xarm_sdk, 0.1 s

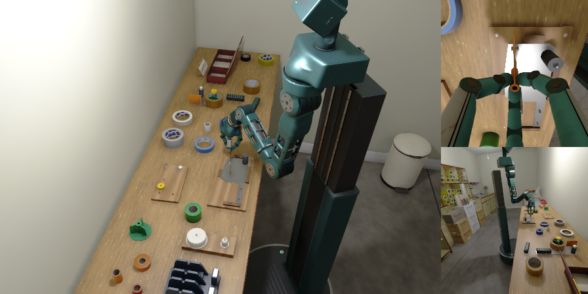R 196 -346 109, 0 -1 -100, -55 83 0, 7, tips 0 -12 152, 11 6 152, -10 6 152. Base. Camera 620 936 1290, -21 -72 -66, -96 27 1
arm.set_servo_cartesian([195.7, -346.1, 109.4, -179.7, -0.2, -146.6])
arm.set_gripper_position(42)
arm.move_thumb(0.0, -11.8, 151.6)
arm.move_index(10.6, 6.1, 151.7)
arm.move_middle(-10.3, 6.0, 151.8)
base.move(0.0, 0.0, 0.0)

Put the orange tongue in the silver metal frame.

arm.set_servo_cartesian([195.3, -346.3, 103.6, -179.5, -1.1, -147.0])
arm.set_gripper_position(0)
arm.move_thumb(0.0, -2.2, 147.0)
arm.move_index(-0.9, -2.4, 144.7)
arm.move_middle(0.8, -1.1, 145.5)
base.move(-0.3, 0.0, 0.0)
